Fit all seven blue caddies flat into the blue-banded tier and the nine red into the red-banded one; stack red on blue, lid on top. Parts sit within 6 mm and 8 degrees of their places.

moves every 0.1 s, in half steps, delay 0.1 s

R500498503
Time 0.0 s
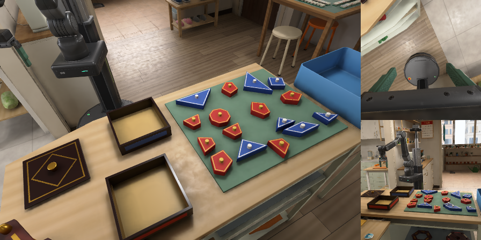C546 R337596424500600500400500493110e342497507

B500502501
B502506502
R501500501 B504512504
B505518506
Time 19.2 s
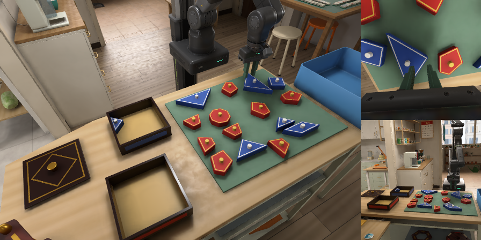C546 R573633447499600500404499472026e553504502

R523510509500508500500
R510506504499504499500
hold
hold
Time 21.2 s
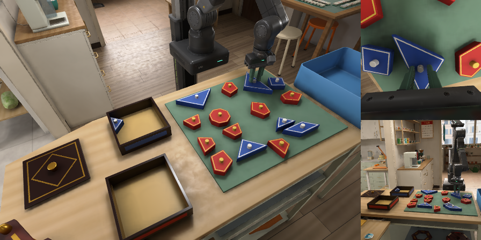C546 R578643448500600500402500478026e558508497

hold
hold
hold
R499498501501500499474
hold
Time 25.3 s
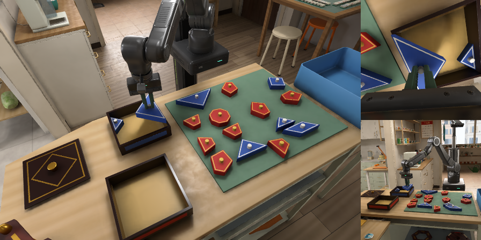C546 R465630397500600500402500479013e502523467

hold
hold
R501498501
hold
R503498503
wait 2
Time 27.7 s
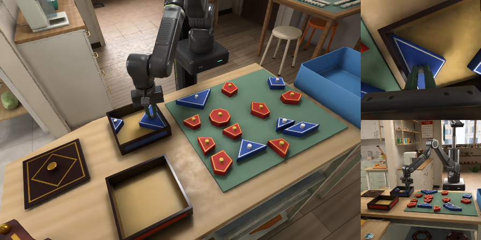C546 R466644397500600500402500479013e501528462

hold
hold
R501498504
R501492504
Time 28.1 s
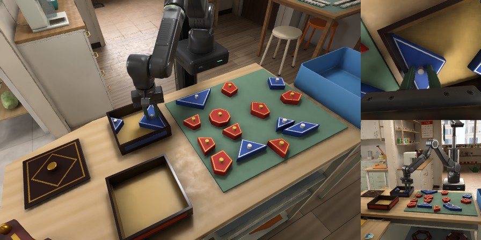C546 R466644397500600500402500479026e501528462

R500482503
R501468501
R501450501
R506448500500502500500
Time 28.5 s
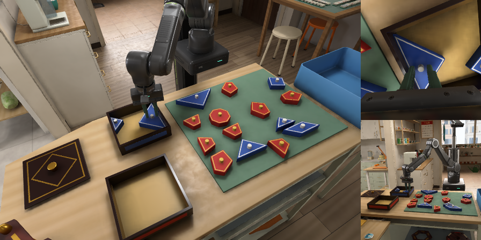C546 R466639397500600500402500479026e502525464

R514464497500506500500
R533482488500512500500
R557494475500522500500
R577498467500530500500
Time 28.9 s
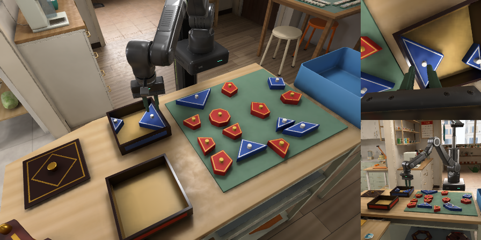C546 R471633395500600500401500486026e506524465

R584498463500534500500
R587498463500536500500
R588498461499536499500
R588498461499536499500
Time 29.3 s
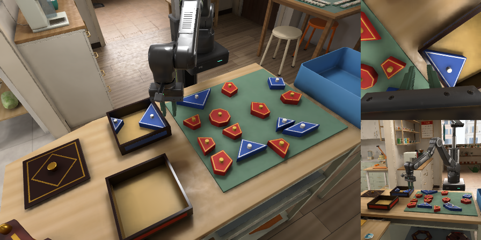C546 R489633386500600500401500513026e516526461

R588498461500536500500
R588498461500536500500
R588498461500536500500
R587500463499536499500
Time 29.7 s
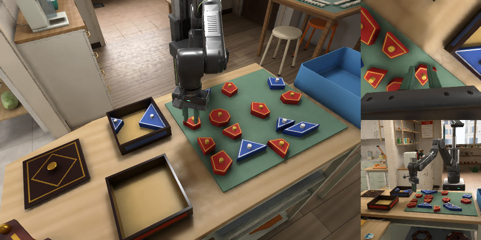C546 R509633377500600501408500539026e526531457

R588498461499534499500
R588498461500534500500
R588498461500536500500
R588498461497536500500
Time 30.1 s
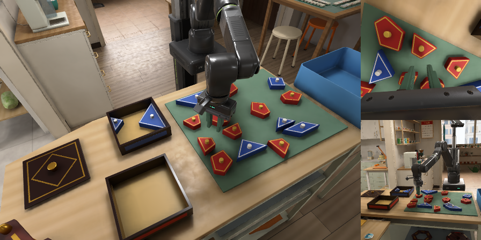C546 R529633368500600501422499562026e535538452

R587498463497536500500
R580502467500532500500
R567508471500526500500
R547512479499520499500
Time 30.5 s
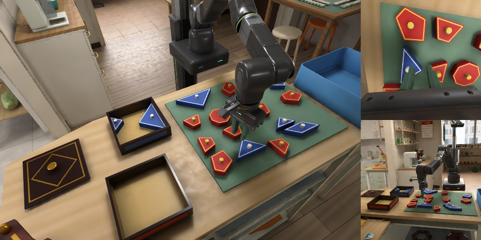C546 R547633360499600500440499580026e544547447

R528510489499512499500
R513508496500506500500
hold
hold
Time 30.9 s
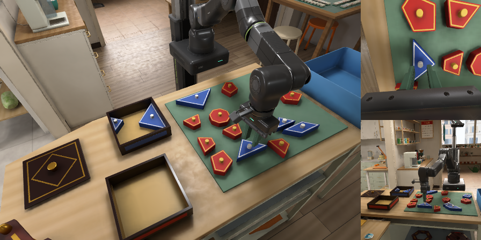C546 R552636357500600500447499585026e547551446

hold
hold
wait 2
R499496504
hold
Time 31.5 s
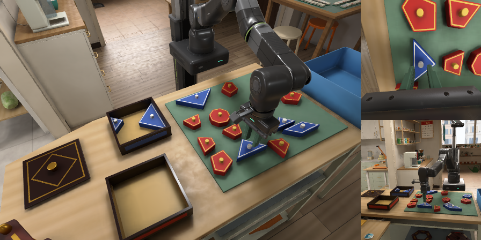C546 R552636357500600500447500585026e547551446

hold
hold
R501506501
R501514501
R501526501
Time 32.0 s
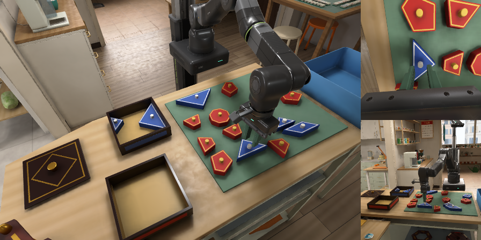C546 R552637357500600500447500585026e547551446

R500532503
R500526503
R501512501499500499500
R500504503
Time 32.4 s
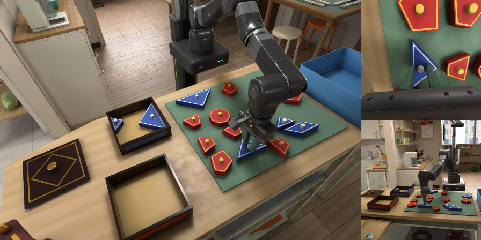C546 R552643357500600500447500585026e547553445

hold
hold
hold
R501498501500500500474
hold
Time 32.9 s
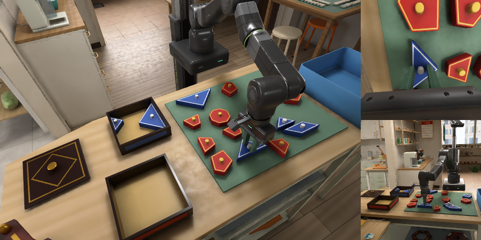C546 R552643357500600500447500585026e547553445

hold
hold
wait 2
R500494503
R500486503
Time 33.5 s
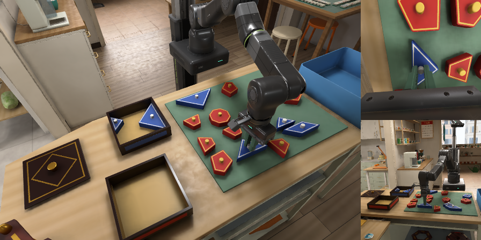C546 R552643357500600500447500585013e547553445

R500468503
R500448503
R494436503500496500500
R484438504500490500500
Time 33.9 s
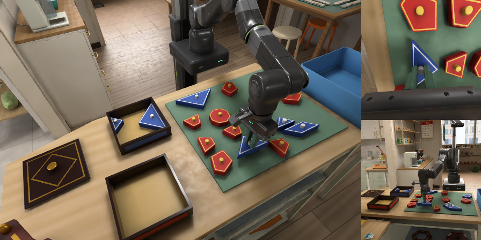C546 R552637357500600500447500585013e546551446

R463450505500478500500
R438468511500460500500
R418484513500446500500
R408492514500440500500
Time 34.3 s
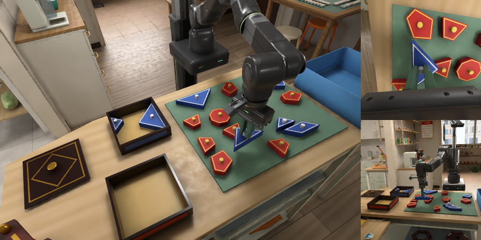C546 R542626358501600500429500570013e539544449

R404498513500438500500
R402498514499438501500
R404498516499438501500
R404496516500436500500
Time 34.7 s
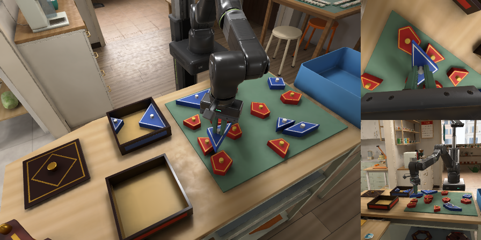C546 R520626361500600500405501530013e528540450

R405498514501436501500
R405498514500436503500
R405498514499436501500
R404496516500436500500
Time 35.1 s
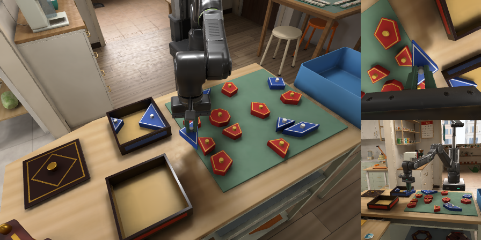C546 R499626364500600500402500481013e518539450

R404498516500438500500
R405498514500438500500
R405496514500436500500
R404496516499436501500
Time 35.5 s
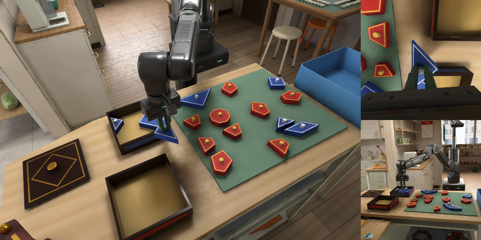C546 R477626366501600500422501438013e506542450

R404500516499436501500
R405504514501436501500
R412508513501442501500
R428514512499452501500
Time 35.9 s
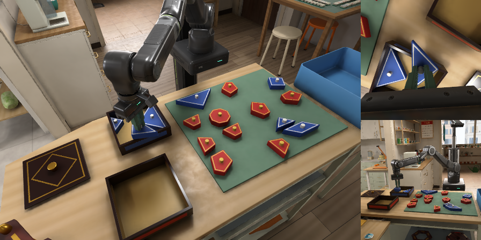C546 R456627369500600501459501409013e495547449

R450514509499466501500
R470508507500480500500
R486504505500490500500
hold
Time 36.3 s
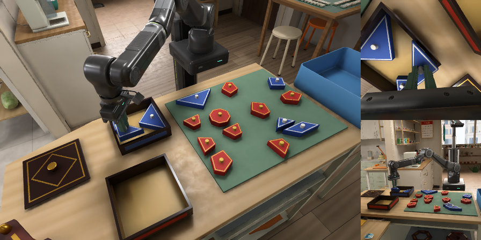C546 R446630370500600501481501402013e491550449

hold
R501496501
hold
hold
R501506504
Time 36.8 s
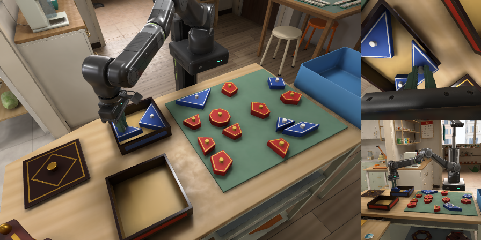C546 R445630370500600500482500402013e491551449

R501518504
R501526504
R501528504
R500530503
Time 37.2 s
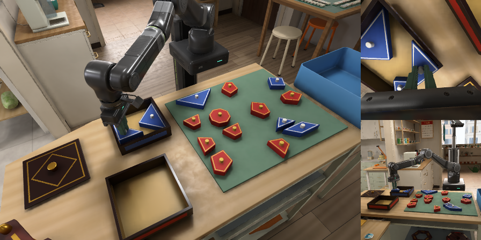C546 R446636371500600500482500402013e491552448

R501530501
R500526500
R501522499
R500516500
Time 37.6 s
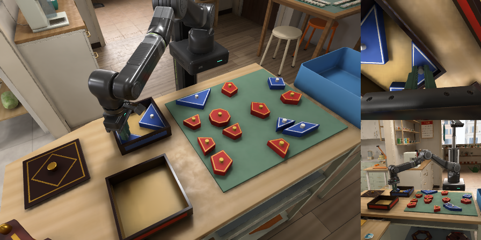C546 R445642370500600501482500402013e490555447

R501508501
R500502503
hold
hold
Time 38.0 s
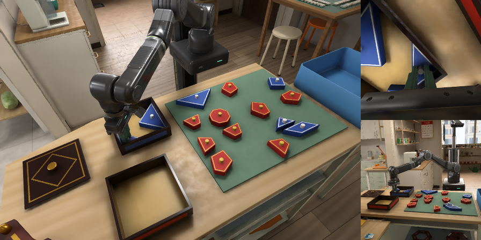C546 R445644370500600500482500402013e490556446

R500498503500500500513
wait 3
R501498501
hold
R503492503
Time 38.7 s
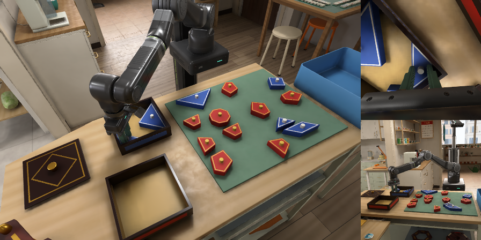C546 R445644370500600500482500402026e490556446

R501484504
R500468503
R500450503
R507448504
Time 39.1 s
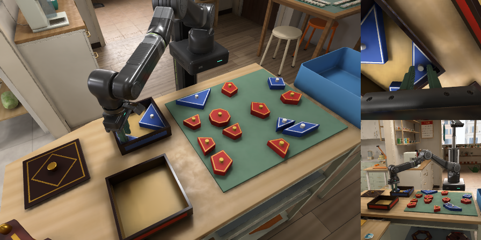C546 R445637370500600500482500402026e490553447

R515464510
R537482520
R563492533
R583496542
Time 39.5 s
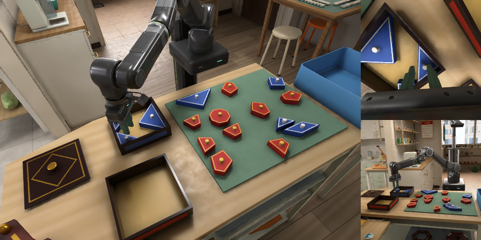C546 R453633374500600500482500402026e495544451

R591496548
R594498551500502500500
R596498549
R596498549
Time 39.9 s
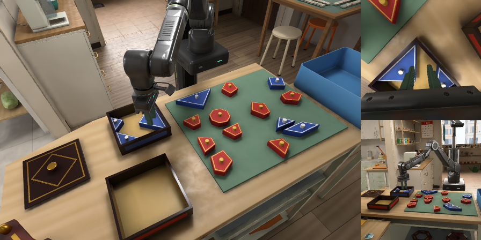C546 R471633383499600500481500402026e504533457

R596498549
R596498549
R597498548
R597496548
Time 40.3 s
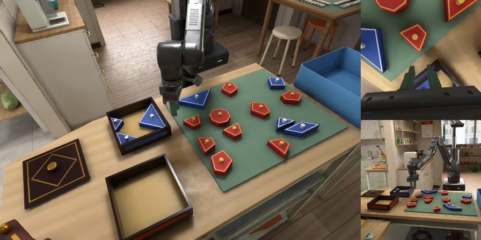C546 R495633395499600500481500402026e517520467

R596498549
R596498549
R596498549500502500500
R596498549
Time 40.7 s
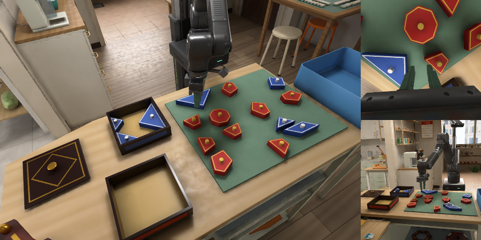C546 R516633405499600500480500402026e528514475

R596498549
R596498549500500497500
R596498549
R596498549
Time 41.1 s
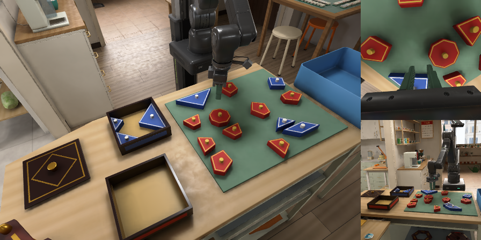C546 R538633416500600500480500402026e537510483

R594498548
R594500548
R594498548500502500500
R596498549
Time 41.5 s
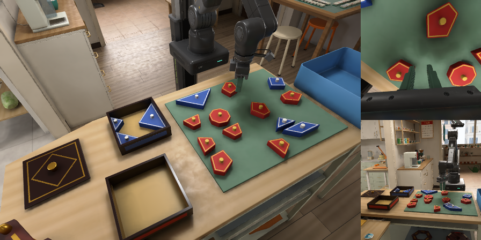C546 R559632426499600500479499402026e547507490

R594498551
R593498549
R594498548
R594498548
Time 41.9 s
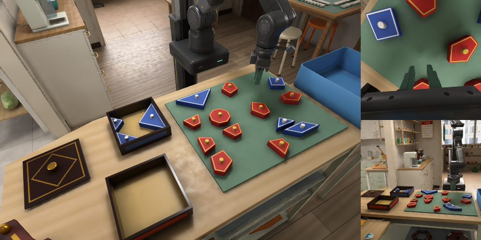C546 R580632436499600499479499402026e556507496

R594500548
R584504543
R569510536501502499500
R551512526
